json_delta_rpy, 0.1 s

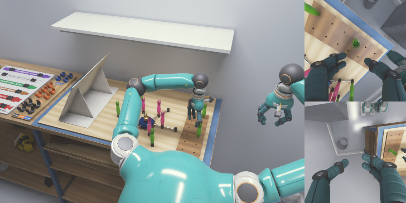R 359 -273 328, 16 1 -99, 0 100 1, 31, tips 0 -25 145, 12 24 147, -12 23 147. L 455 39 148, -1 1 -100, -81 -58 0, 43, tips 0 31 145, 12 -29 147, -12 -30 147. Base. Camera -486 -124 975, 74 30 -60, 38 -92 0

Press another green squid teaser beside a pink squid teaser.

{"left": {"position": {"x": 4.5, "y": -8.4, "z": -3.2}, "rotation": {"roll": 0.1, "pitch": -0.1, "yaw": -0.4}}}
